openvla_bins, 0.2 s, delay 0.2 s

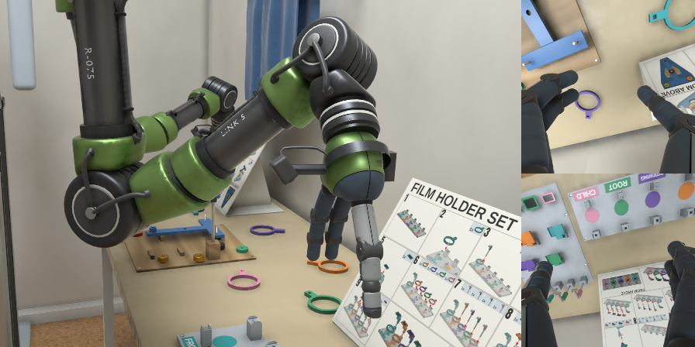R 91 107 610, -3 97 22, -22 -22 95, 126, tips 0 -75 146, 12 74 147, -12 74 147. L -108 0 1562, -3 98 20, 9 -19 98, 67, tips 0 43 145, 12 -42 147, -12 -41 146. Base. Camera 481, 3 -98 -22

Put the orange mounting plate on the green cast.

128 128 128 128 128 128 255 128 128 128 128 128 128 128 128 128 151 139 100 128 146 132 137 128 128 128 128 128 128 128 128 128 128 128 128
